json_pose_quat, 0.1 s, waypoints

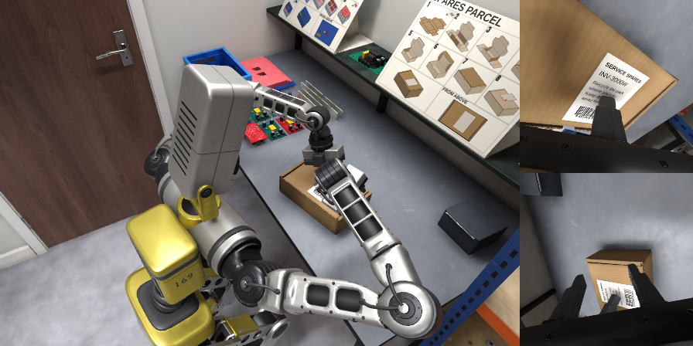R 385 -180 167, 55 5 -83, -83 -9 -56, 60. L 434 -55 88, -7 -43 -90, 42 -83 36, 0. Base. Camera -149 -515 876, 41 57 -71, 80 -60 -3
{"right": {"position": [0.385, -0.180, 0.167], "rotation": [0.213, -0.711, 0.640, -0.198], "gripper": 0.060}, "left": {"position": [0.434, -0.055, 0.088], "rotation": [0.207, 0.954, 0.203, -0.079], "gripper": 0.000}, "base": [0.000, 0.000, 0.000]}

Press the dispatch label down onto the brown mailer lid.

{"right": {"position": [0.403, -0.231, 0.173], "rotation": [0.181, -0.729, 0.636, -0.176]}, "left": {"position": [0.434, -0.055, 0.085], "rotation": [0.208, 0.953, 0.205, -0.077], "gripper": 0.001}}
